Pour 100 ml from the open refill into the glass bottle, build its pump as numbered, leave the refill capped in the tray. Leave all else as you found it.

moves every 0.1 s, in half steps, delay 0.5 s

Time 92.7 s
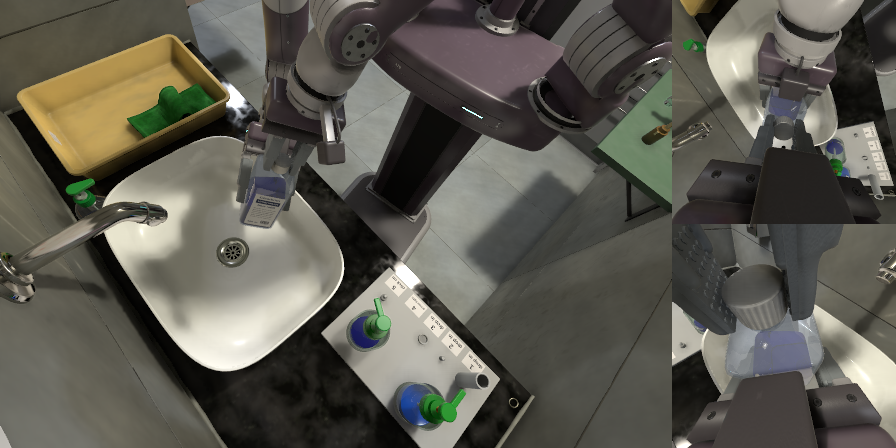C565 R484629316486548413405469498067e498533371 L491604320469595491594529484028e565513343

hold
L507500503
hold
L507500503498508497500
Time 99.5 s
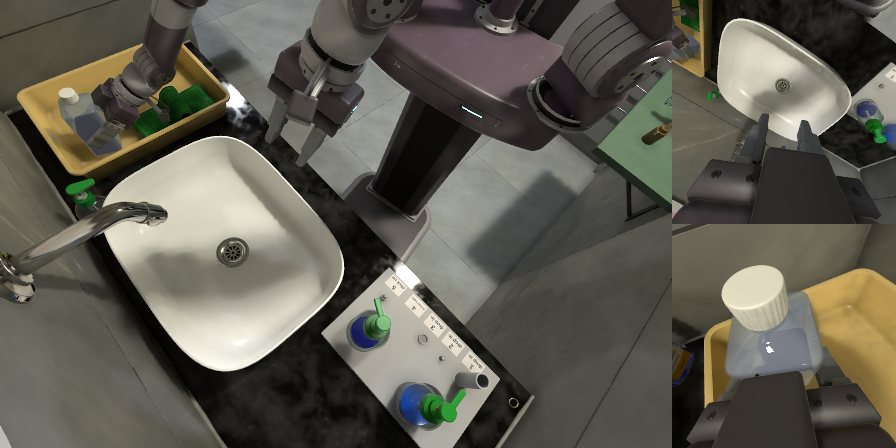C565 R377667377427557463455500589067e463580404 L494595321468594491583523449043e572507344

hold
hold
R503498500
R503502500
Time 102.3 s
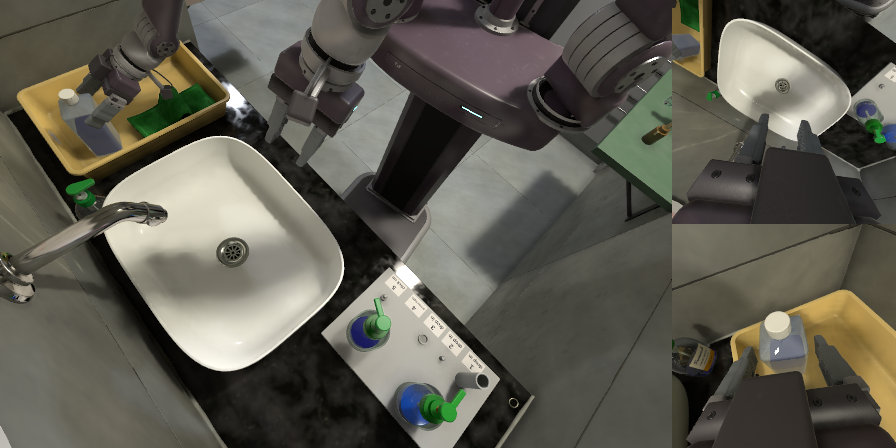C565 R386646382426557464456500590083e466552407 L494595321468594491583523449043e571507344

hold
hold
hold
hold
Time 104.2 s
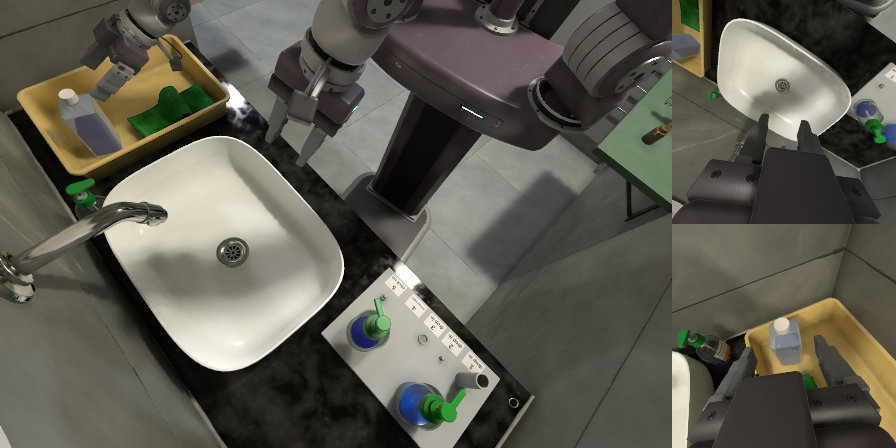C565 R393635385427557463455500589083e470542409 L494595321468594491583523449043e571507344

done
